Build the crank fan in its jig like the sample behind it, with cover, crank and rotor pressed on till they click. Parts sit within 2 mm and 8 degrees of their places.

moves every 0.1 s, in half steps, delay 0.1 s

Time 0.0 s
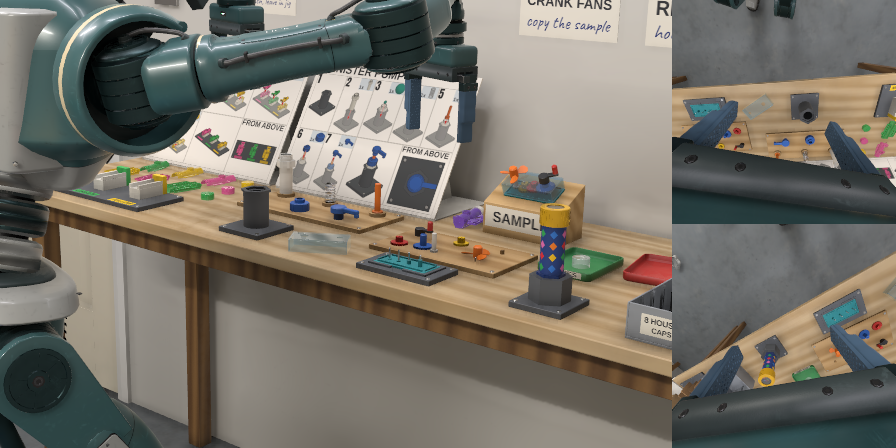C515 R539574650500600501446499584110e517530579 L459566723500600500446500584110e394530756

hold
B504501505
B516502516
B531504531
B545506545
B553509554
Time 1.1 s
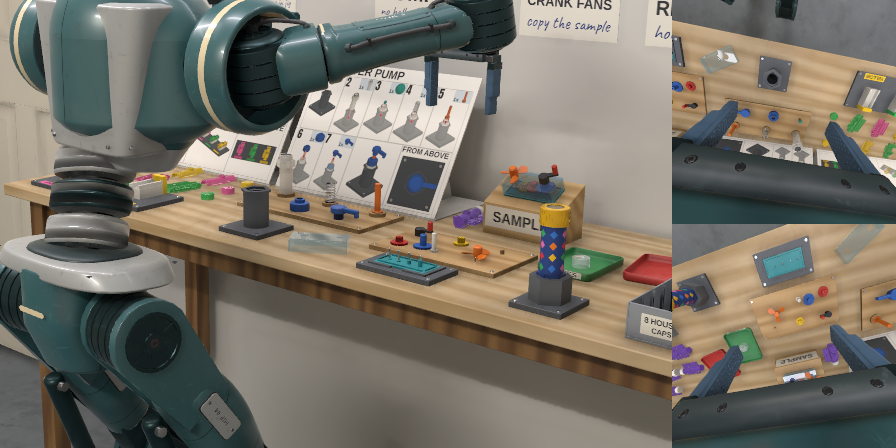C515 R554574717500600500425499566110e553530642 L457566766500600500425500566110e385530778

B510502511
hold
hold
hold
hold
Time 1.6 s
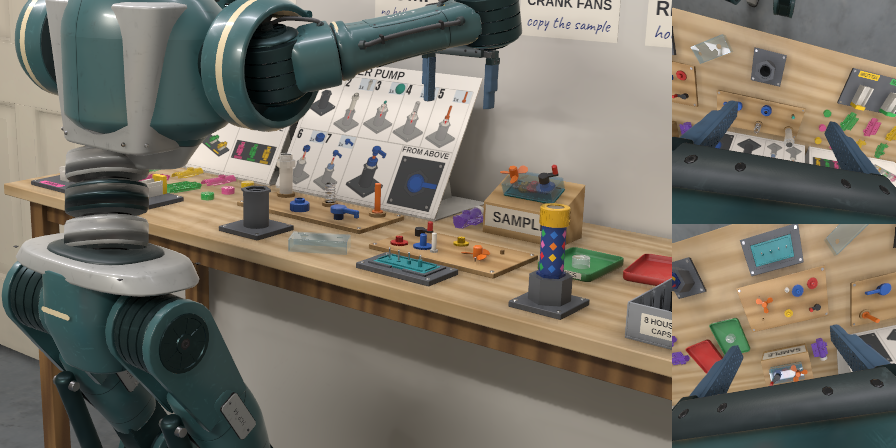C515 R554574721500600501424499565110e554530647 L456566768500600500423500564110e384530779

hold
hold
R502516506500518500460
R507536512500536500460
R510554518500554500460
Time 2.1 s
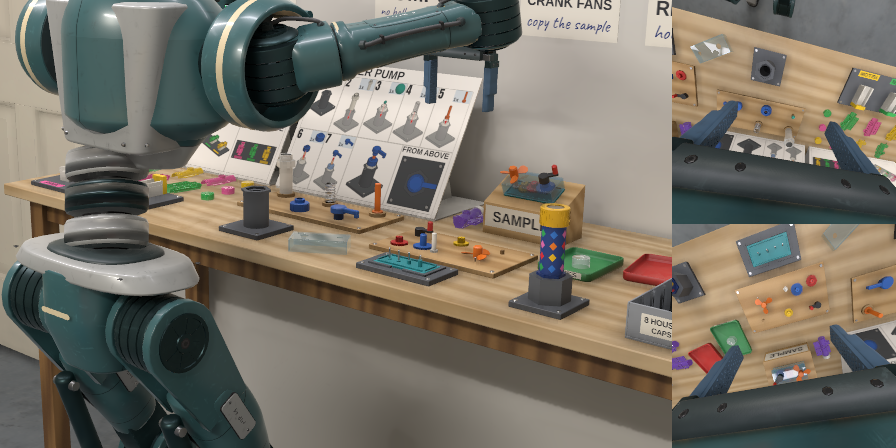C515 R555578723500600501433499574100e554531648 L456566768500600500423500564110e384530779

R511566519500566500460
R511572519500570500460
R510574518500572500460
R507578515500572500460
R506580513500572500460
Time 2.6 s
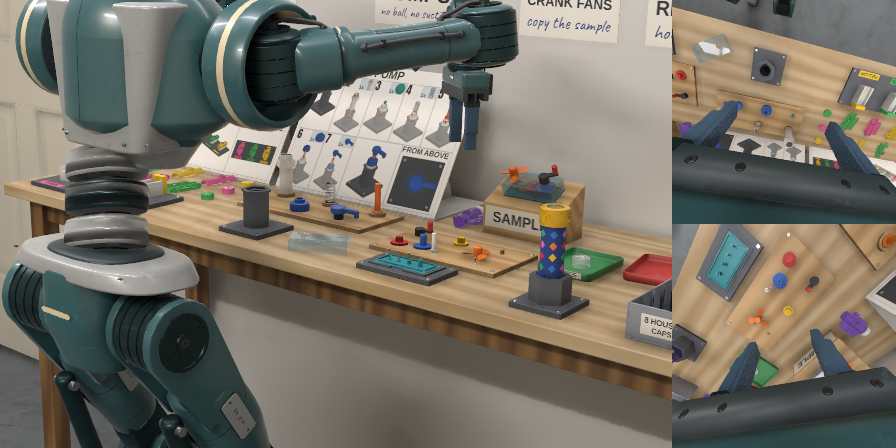C515 R557597727500600500491500600055e554539653 L456566768500600500423500564110e384530779

R506582511502572499468
R505582509502572499500e497528513
R502580506500568500500
R501576504500564500500
R500558500500548500500
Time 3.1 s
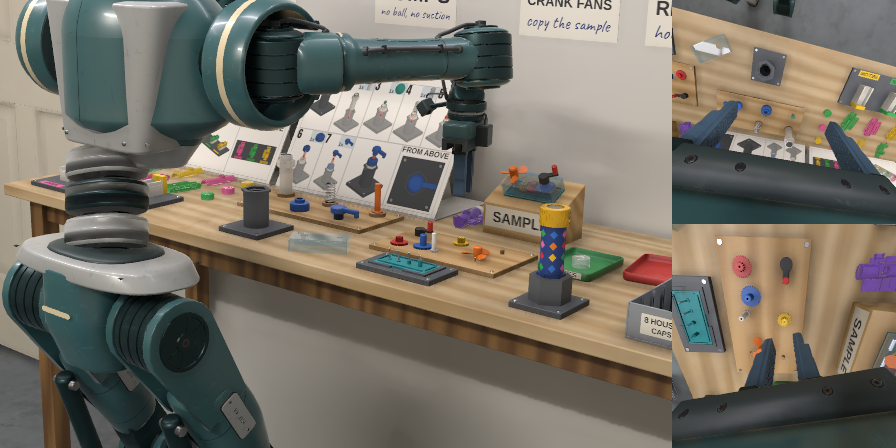C515 R558619729500600500553500585023e553548656 L456566768500600500423500564110e384529779

R500534500500530500500
R500514500502514499500
hold
hold
R500500500
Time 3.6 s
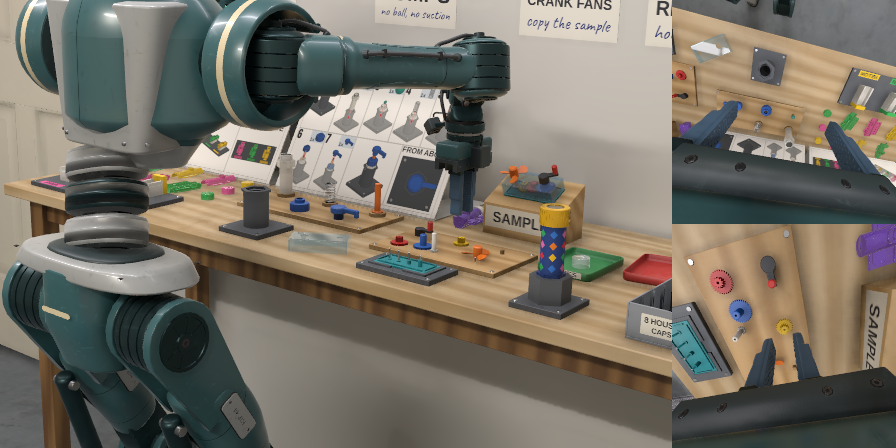C515 R558624729500600500564500577023e553550657 L456566768500600500423500564110e384529779

R500502500
R500516500
R502532499
R502548499
R503552497
R502542499
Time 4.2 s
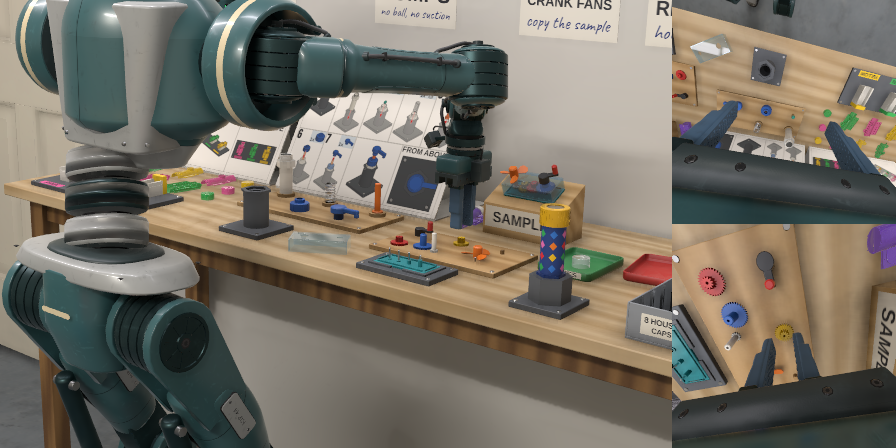C515 R559634729500600500564500577023e552554658 L456566768500600500423500564110e384529779

R500526500
R498512501
R500504500
hold
hold
R500500500498500501477
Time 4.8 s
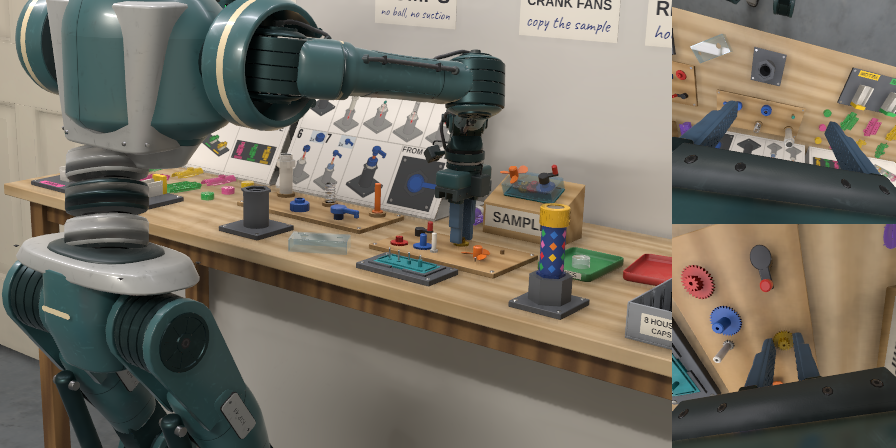C515 R559636729500600500564500577023e552556658 L456566768500600500423500564110e384529779

hold
hold
hold
hold
hold
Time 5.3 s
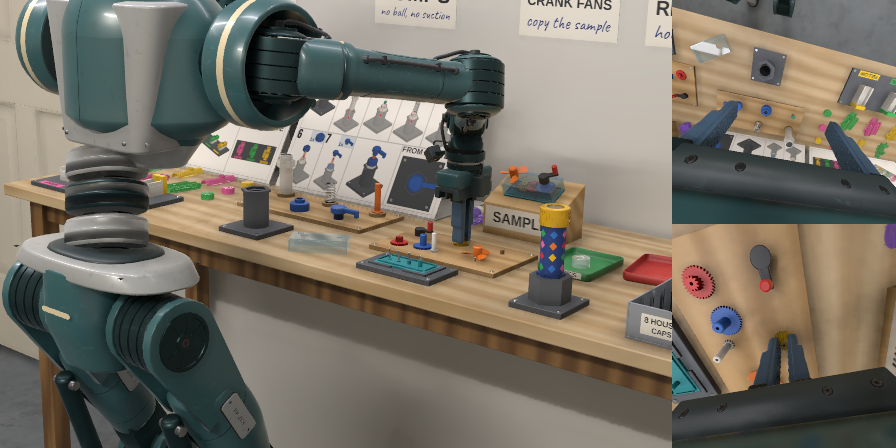C515 R559636729500600500564500577010e552556659 L456566768500600500423500564110e384529779

R500490500
R500474500
R492460491
R477452475
R457460455
R440480438
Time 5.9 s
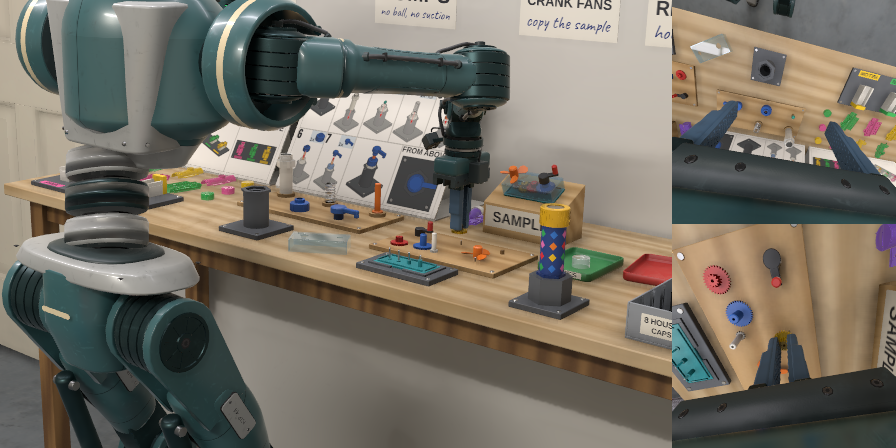C515 R555627726500600500564500577010e554551652 L456566768500600500423500564110e384529779

R433496426
R430500423e513488440
R430500425e509486448
R431502430e506494454
R443506441497500500500
